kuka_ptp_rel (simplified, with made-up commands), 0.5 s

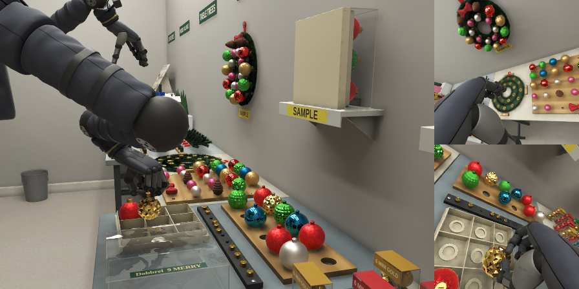R joints 47 44 -90 131 17 -115 129, 372 -209 84, 4 -4 -100, 67 -74 6, 2, tips 18 34 106, 19 58 108, 6 43 69, -10 41 61, -21 40 55. L joints 92 42 -64 106 66 -97 57, 560 170 426, 0 0 -100, -100 0 0, 96, tips 15 12 123, 21 -106 124, 4 -106 125, -13 -107 122, -28 -104 102. Torso joints 762. Base. Camera -111 -965 377, 68 72 -18, 73 -69 0

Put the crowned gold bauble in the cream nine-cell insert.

R: PTP_REL {A1 13.73, A2 -6.59, A3 -17.13, A4 0.87, A5 9.83, A6 -0.28, A7 16.12}
R: GRIP(0.4)
L: PTP_REL {A1 0.06, A2 -0.07, A3 0.01, A4 -0.24, A5 0.04, A6 0.01, A7 -0.16}
SET_torso({t1 -1.0})
